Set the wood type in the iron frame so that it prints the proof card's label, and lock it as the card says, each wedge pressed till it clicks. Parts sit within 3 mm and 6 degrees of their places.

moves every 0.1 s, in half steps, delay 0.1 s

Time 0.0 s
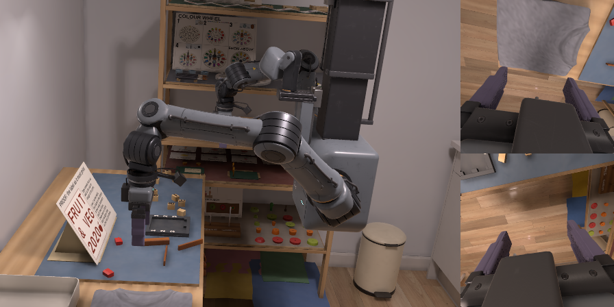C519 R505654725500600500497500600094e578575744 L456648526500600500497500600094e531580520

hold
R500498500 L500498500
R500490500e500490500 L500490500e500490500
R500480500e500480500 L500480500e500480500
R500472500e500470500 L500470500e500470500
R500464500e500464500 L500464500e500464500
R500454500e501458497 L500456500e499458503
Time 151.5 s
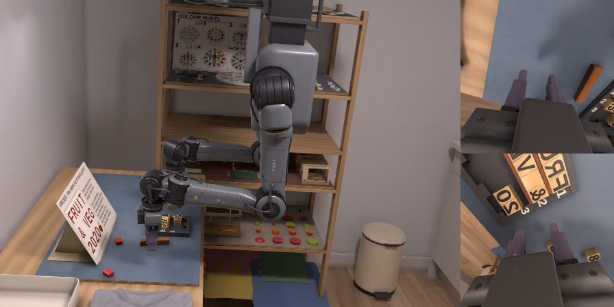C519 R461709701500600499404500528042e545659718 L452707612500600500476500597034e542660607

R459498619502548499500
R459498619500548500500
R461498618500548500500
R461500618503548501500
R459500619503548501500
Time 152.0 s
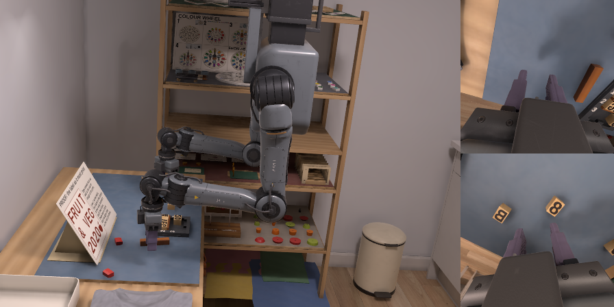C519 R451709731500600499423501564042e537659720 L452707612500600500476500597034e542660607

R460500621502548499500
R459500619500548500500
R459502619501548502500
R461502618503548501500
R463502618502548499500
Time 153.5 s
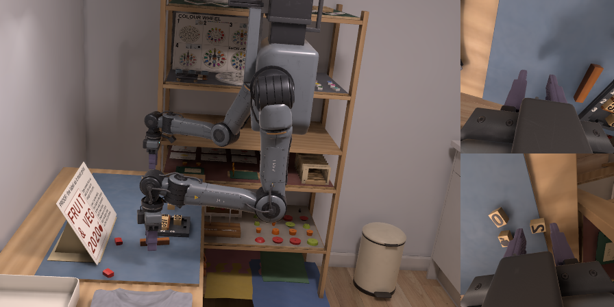C519 R430711795500600500503500600042e508651750 L452707612500600500476500597034e542660607

R499536498
R498532501
R499522503
R500512500
hold
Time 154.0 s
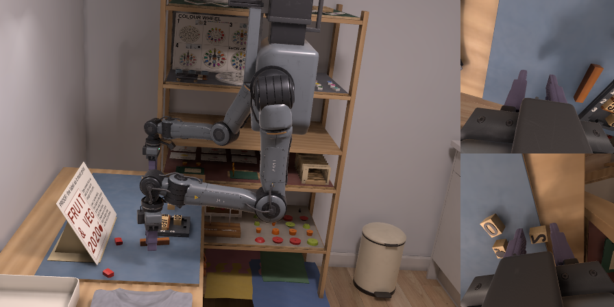C519 R430718795500600500503500600042e507650751 L452707612500600500476500597034e542660607

hold
R500500500498502501477
hold
R500500500500500500500
hold
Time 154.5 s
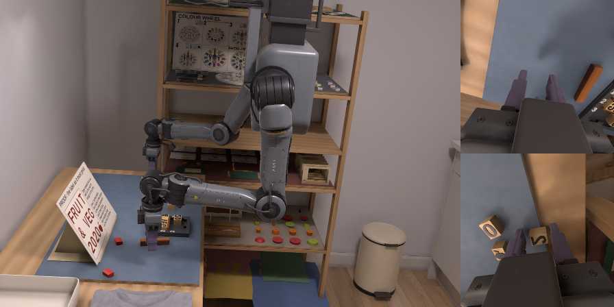C519 R430719795500600499504501600042e507650751 L452707612500600500476500597034e542660607

hold
hold
hold
hold
R500484500
R501470497
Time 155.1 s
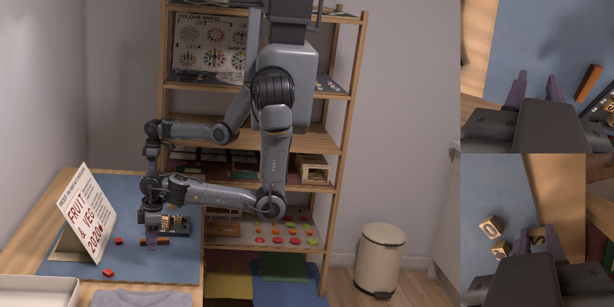C519 R430719795500600500503500600027e507650751 L452707612500600500476500597034e542660607

R502468490500496500500
R508474479500490500500
R515476456500484500500
R522476433500476500500
R527482409500466500500
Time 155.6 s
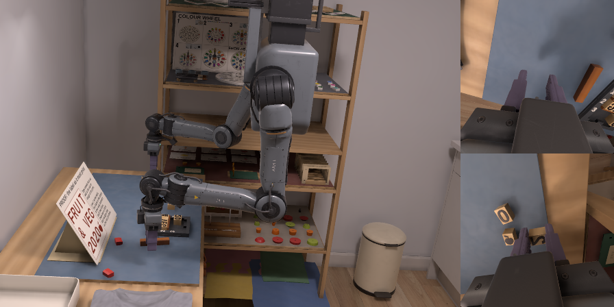C519 R431711790499600500496500600027e511653746 L452707612500600500476500597034e542660607

R531486394499458498500
R535492388499456498500
R535496388500456500500
R535500388500458500500
R535500388499458498500
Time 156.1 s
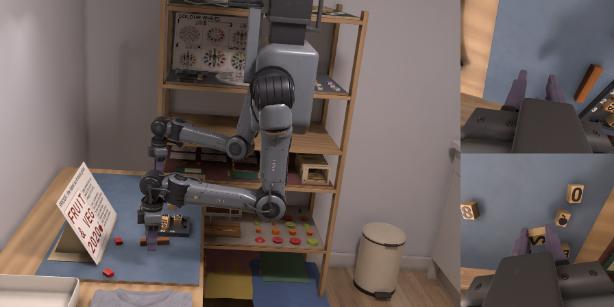C519 R440708761499600501459499591027e524659730 L452707612500600500476500597034e542660607

R535500388499456498500
R535500388497456499500
R535500388497458499500e537500466
R533502389500458500500e534498474
R534502390500456500500e532498483
